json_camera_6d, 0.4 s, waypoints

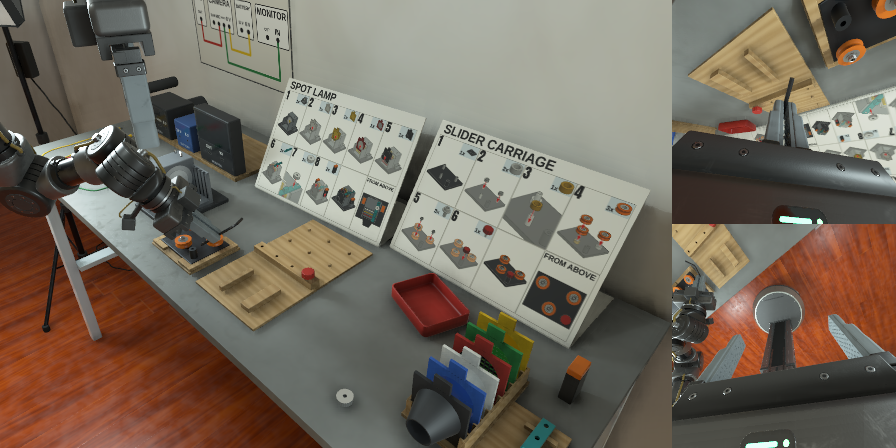R -208 -116 545, 0 83 55, 40 51 -76, 110. L -242 20 1009, 57 54 61, -6 -72 69, 4. Base. Camera 680, 0 -83 -55
{"right": {"position": [-0.208, -0.116, 0.545], "rotation": [0.917, -0.220, 0.332, 0.398, 0.507, -0.765], "gripper": 0.110}, "left": {"position": [-0.242, 0.020, 1.009], "rotation": [-0.818, 0.432, 0.380, -0.059, -0.720, 0.691], "gripper": 0.004}, "base": [0.000, 0.000, 0.000]}

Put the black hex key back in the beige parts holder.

{"right": {"position": [-0.209, -0.117, 0.545], "rotation": [0.917, -0.220, 0.332, 0.398, 0.507, -0.765], "gripper": 0.110}, "left": {"position": [-0.211, 0.052, 0.987], "rotation": [-0.820, -0.097, 0.564, 0.375, -0.835, 0.402], "gripper": 0.001}, "base": [0.000, 0.000, 0.000]}
